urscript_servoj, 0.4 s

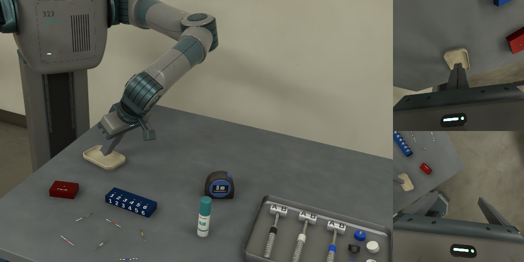R joints 131 49 -117 87 -65 97 -147, 610 -389 269, 0 0 -100, 0 -100 0, 128. L joints 94 10 -103 69 -50 88 -106, 577 -33 39, -50 -18 -85, 34 -94 0, 1. Torso joints 625. Camera 1574 -377 680, -74 47 -48, 50 87 7
servoj([2.2800, 0.8575, -2.0364, 1.5149, -1.1354, 1.6917, -2.5635]) # right
rq_move(0) # right
servoj([1.6451, 0.1682, -1.7998, 1.2015, -0.8794, 1.5311, -1.8422]) # left
rq_move(253) # left
set_torso([0.625])

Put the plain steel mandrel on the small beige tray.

servoj([1.6385, 0.1685, -1.8021, 1.2019, -0.8851, 1.5255, -1.8441]) # left
rq_move(255) # left
